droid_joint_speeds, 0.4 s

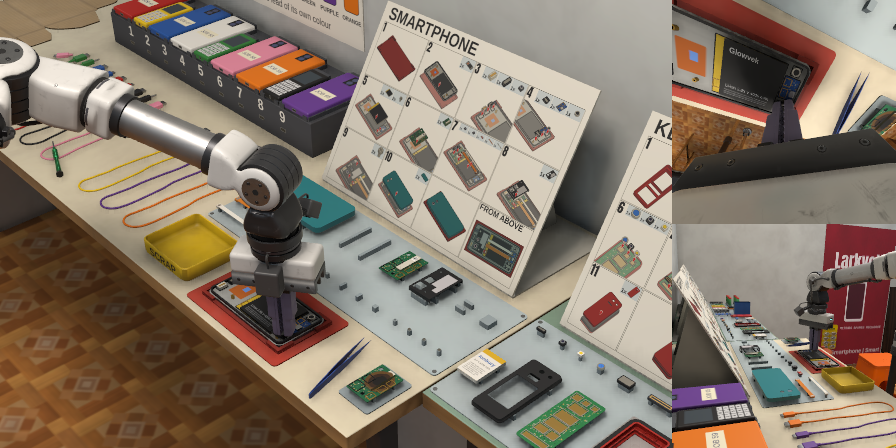R joints -37 97 102 117 88 75 81, 643 -154 24, -1 -2 -100, 33 -95 1, 4. Torso joints 619. Camera -232 -897 949, 67 49 -56, 57 -82 -5

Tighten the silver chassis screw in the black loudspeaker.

[0.01, 0.01, 0.00, -0.01, -0.01, 0.02, 1.97, 0.95, 0.000]
